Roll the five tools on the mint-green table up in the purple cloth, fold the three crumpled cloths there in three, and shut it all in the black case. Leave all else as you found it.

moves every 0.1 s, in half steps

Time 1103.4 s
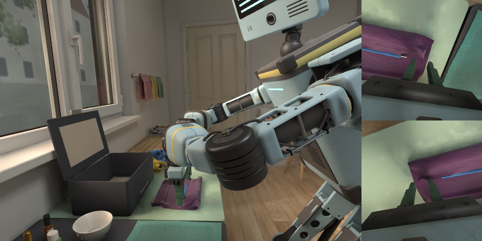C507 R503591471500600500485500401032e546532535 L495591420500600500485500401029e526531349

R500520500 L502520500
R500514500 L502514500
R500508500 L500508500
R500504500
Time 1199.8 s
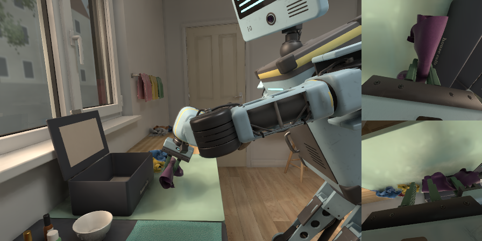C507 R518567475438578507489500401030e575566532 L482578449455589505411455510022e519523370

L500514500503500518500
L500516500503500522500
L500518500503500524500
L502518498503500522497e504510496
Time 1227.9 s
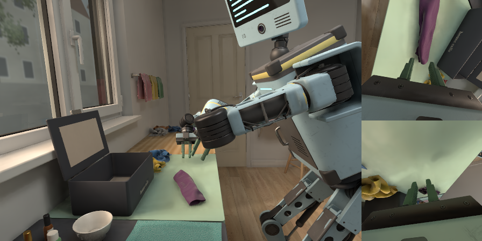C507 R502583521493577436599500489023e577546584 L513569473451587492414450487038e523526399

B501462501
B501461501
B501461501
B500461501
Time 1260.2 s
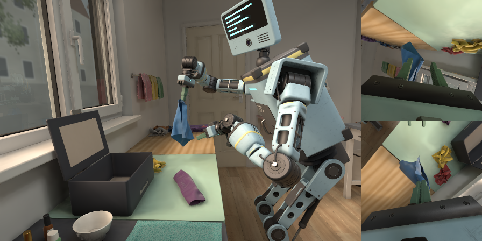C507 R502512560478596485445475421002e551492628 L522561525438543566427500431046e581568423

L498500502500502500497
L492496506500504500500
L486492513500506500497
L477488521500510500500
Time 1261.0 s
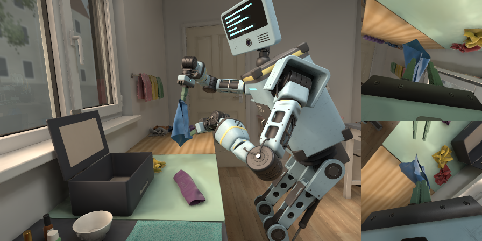C507 R502512560478596485445475421002e551491628 L512556534449542575417500444031e568563426

L463482531500518500496
L463482531500518500500
L463482531502518500497
L467482527502516500500
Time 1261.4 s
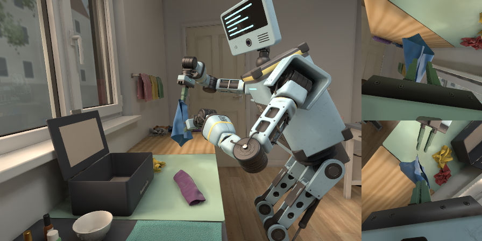C507 R502512560478596485445475421002e551491628 L505553540458542580411500454024e557556429

L471484521500512500500
L479488517500508500500
L486494513500506500500
hold
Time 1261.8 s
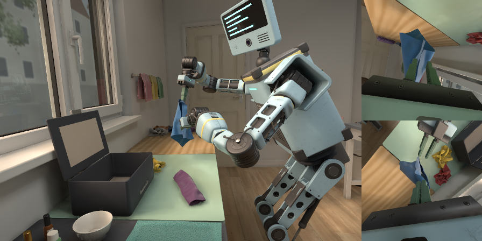C507 R502512560478596485445475421002e551492628 L500550544464542583408500460024e551552432

L498500500
hold
hold
L504508498500498498500
L510520498498494498500
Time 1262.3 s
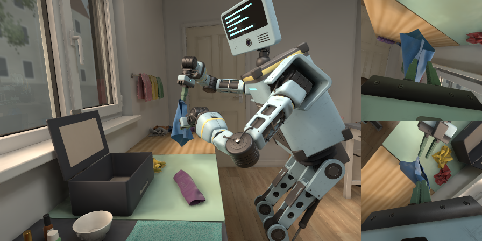C507 R502512560478596485445475421002e551492628 L500550544464542583408500460024e552553432

L512530498496490498500
L512536498496488498500
L508538498496486498500
L502538500494486498500
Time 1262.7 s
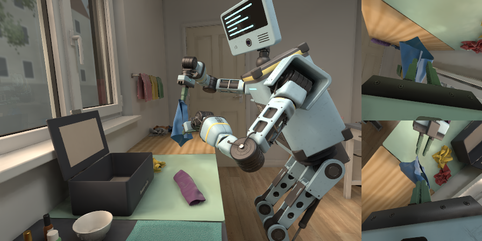C507 R502512560478596485445475421002e551492628 L503558543458545578412500452024e556558433

L498534506496490498500
L494532512
L489526520
L485520525
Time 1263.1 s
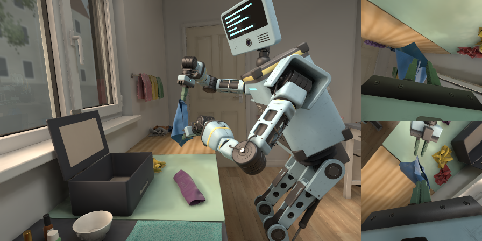C507 R502512560478596485445475421002e551492628 L502565546455547576414500448024e558561437

L485514523
L491508516
hold
L498500502
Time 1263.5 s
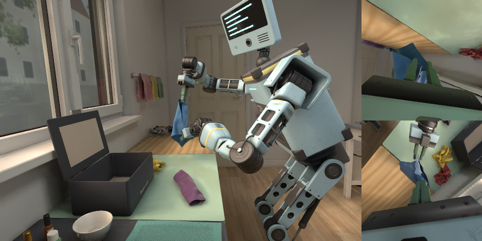C507 R502512560478596485445475421002e551491628 L499567549455547576414500448024e557562441

hold
hold
hold
L500498500500500500497
L500498500500500500488
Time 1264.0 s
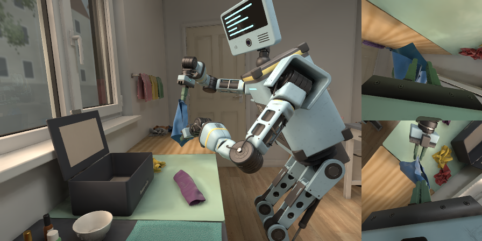C507 R502512560478596485445475421002e551492628 L499567549455547576414500448024e557562441

L500496502
L500496502500498500495
L498496502
hold
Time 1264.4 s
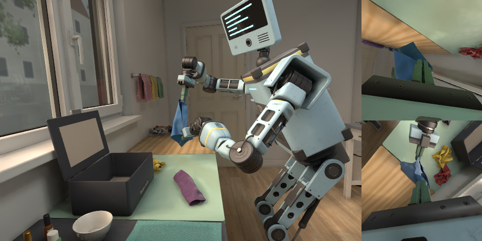C507 R502512560478596485445475421002e551492628 L499566550454547575415500448003e557562441

L498498500
L500498500500500500495
hold
hold
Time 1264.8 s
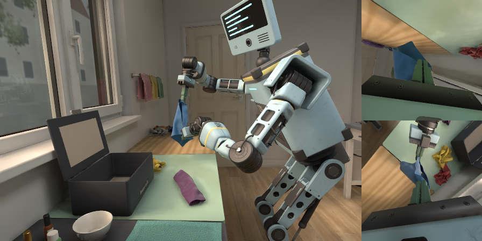C507 R502512560478596485445475421002e551492628 L499566550454547575415500448002e557562442

hold
hold
hold
hold
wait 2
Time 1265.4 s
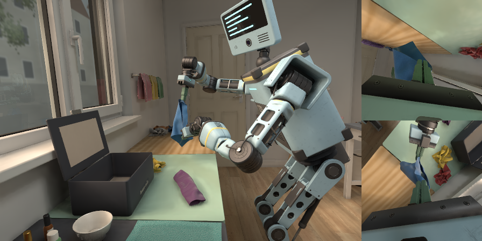C507 R502512560478596485445475421002e551492628 L499566550454547575415500448002e557562441

hold
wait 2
R502502500498504498500 L502496488496504498500
R504504500494508494500 L503492474490508496500
R506506500490512492500 L505488460486512493500
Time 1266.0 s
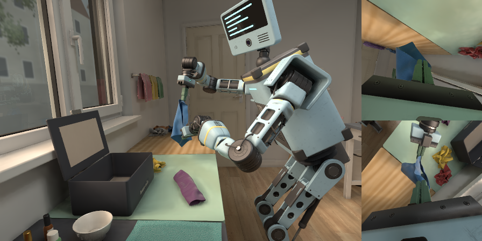C507 R503512560479596484442474423002e551492628 L499565547456550575413499450002e555559439

R508510500488516490500 L504486450482514491500
R512512500486518489500 L506480444480518489500
R512512500486518489500 L508478442478520489500
R512512500486518489500e509510516 L508474442476520491500
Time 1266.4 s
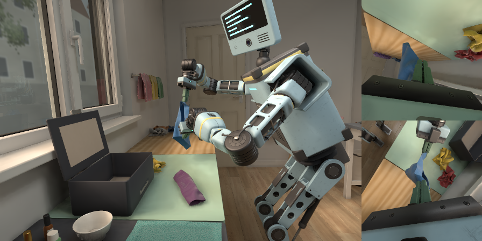C507 R505514560484596476431472433002e552496631 L500561536469563571408500461002e549549430

R512512500485520487500 L508472444476518491500
R514512497483520487500 L510470446476518491500e475442477
R514512497483520487500 L508468448474520491500
R512512500483520487500 L508464452474520493500
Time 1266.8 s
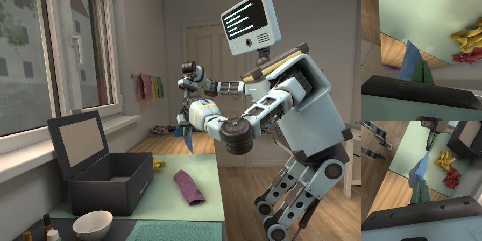C507 R508517559489594467420472448002e554499634 L502554524483577561403499474002e544537424

R512512500483520487500 L508460456474520493500
R512512500485520487500 L509458460474520495500
R512514498485520487500 L511454462474520497500
R514514497484520489500 L511452470474518497500
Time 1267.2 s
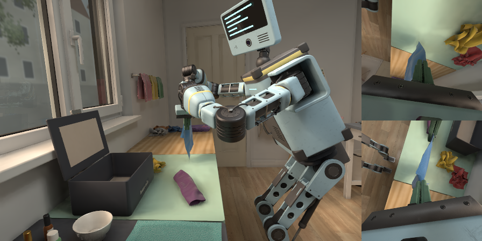C507 R510520559492590458410475463002e557503638 L504545515494588547401499489002e539526425

R514512499484520489500 L511450476474518497500
R512512500483520487500 L513450481472520499500
R512512500485520487500 L511450484472520501500
R512512498486518489500 L510454488476518501500e479440523
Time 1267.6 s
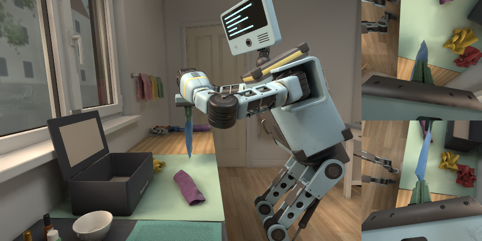C507 R513523559494586449404481480002e560508642 L507534510500596529400499503002e534515430

R510508498488516490500 L510458490480514499500e485434515
R506506500492512492500 L508468494486510501500e490446510
R504504500496506496500 L506480496490508500500e494464508
R502504500498502498500 L502492498e498482502
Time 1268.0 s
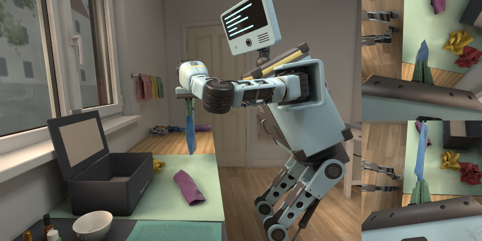C507 R514524559493582443402485490002e563510644 L509527509502598517401500511002e531504432

L500498500
R500500500
hold
hold
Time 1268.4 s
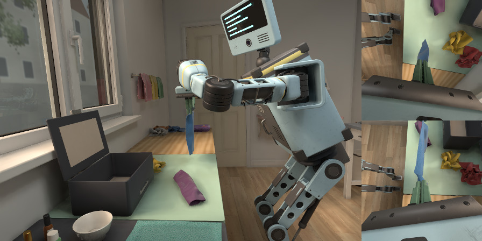C507 R515524559493582443402485490002e563511644 L509527509502599517401500512002e531503433

hold
hold
hold
hold
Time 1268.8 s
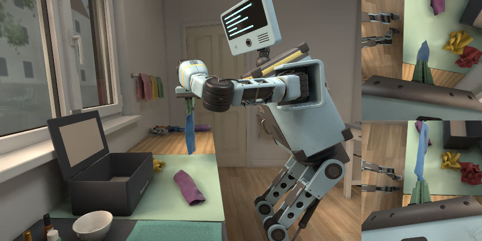C507 R515524559493582443402485490002e563511644 L509527509502599517401500512002e531503433

hold
hold
hold
hold
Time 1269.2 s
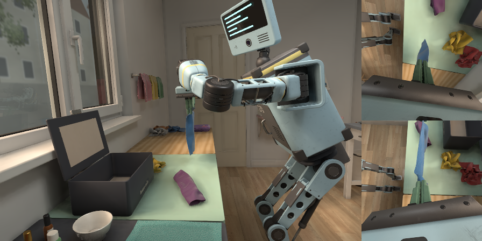C507 R515524559493582443402485490002e563511644 L509527509502599517401500512002e531503432

hold
hold
hold
hold
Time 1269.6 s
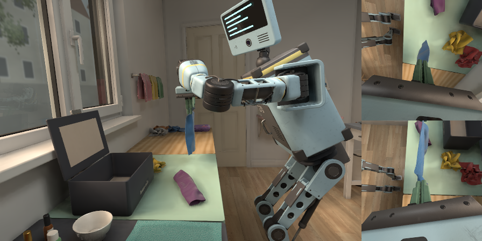C507 R515524559493582443402485490002e563511644 L509527509502599517401500512002e531503432

hold
hold
hold
hold
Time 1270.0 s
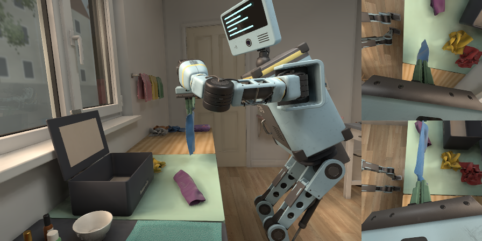C507 R515524559493582443402485490002e563511644 L509527509502599517401500512002e531503432

hold
hold
hold
hold
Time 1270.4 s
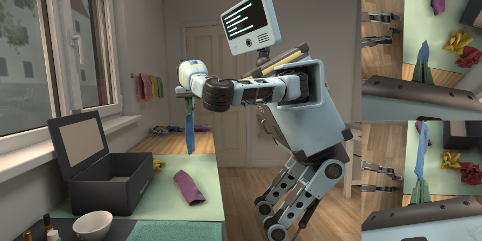C507 R515524559493582443402485490002e563511644 L509527509502599517401500512002e531503432

R496508500500502500500 L496506500
R490518502 L490514500e502494496
R486528503 L488526500e504490490
R488534500 L488530498
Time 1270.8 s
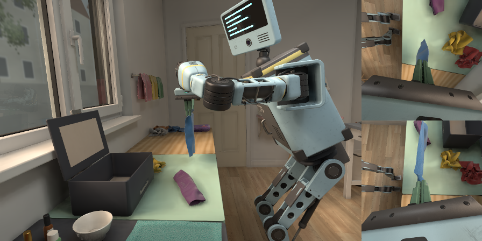C507 R513527559493582443402485491002e563512644 L507530509502599517401500512002e532502432

R496540500 L494538498
R502540500 L500540500
R512540500 L512540500
R520536497 L522534497
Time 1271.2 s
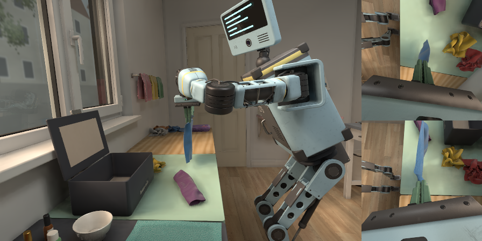C507 R513536559493582443402485490002e565517645 L507538509502599517401500512002e532506430

R530530497 L532530495
R538526497 L538526497
R540524497e521506517 L538526497
R536526497e521506517 L536526497
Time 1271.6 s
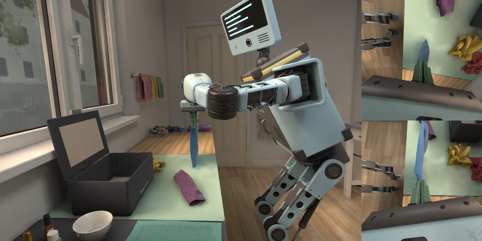C507 R520542558493582443402485491002e569519648 L514544508501599517401499512002e534510427

R534526495 L534528497
R534528495 L534528495
R534528497 L534528495
R532530497 L532528497
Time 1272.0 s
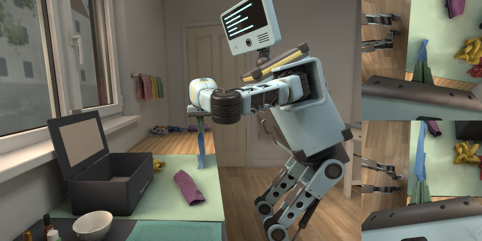C507 R528548557493582443402485491002e573522651 L522550507502599517401500512002e536514424

R528528497 L528528497
R524524497 L524526497
R518518499 L518518497
R512512500 L512512500
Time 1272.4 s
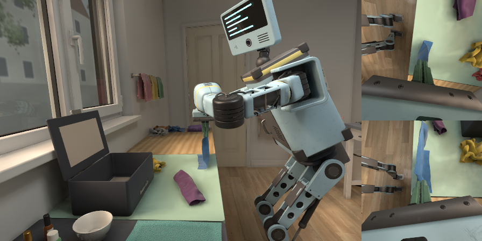C507 R533553556493582443402485491002e576524652 L527555506502599517401500512002e538517422

R506506500
hold
hold
hold
